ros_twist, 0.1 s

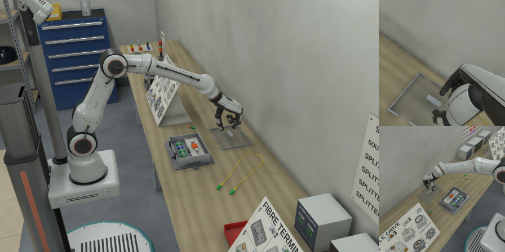R 746 84 71, -2 6 -100, 100 2 -2, 24, tips 21 35 176, 22 99 178, 9 61 105, -14 57 93, -30 55 84. Base. Camera 189 -1406 952, 21 85 -48, 97 -25 -4

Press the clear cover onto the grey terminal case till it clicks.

twist: {linear: {x: 0.007, y: 0.003, z: -0.002}, angular: {x: 0.00, y: 0.00, z: 0.00}}
gripper: {position: 0.024}
thumb: {thumb_x: 0.000, thumb_y: 0.000, thumb_z: 0.000}
index: {index_x: 0.000, index_y: 0.000, index_z: 0.000}
middle: {middle_x: 0.000, middle_y: 0.000, middle_z: 0.000}
ring: {ring_x: 0.001, ring_y: 0.000, ring_z: 0.010}
little: {little_x: 0.000, little_y: 0.000, little_z: 0.000}
cmd_vel: {linear: {x: 0.000, y: 0.000}, angular: {z: 0.00}}
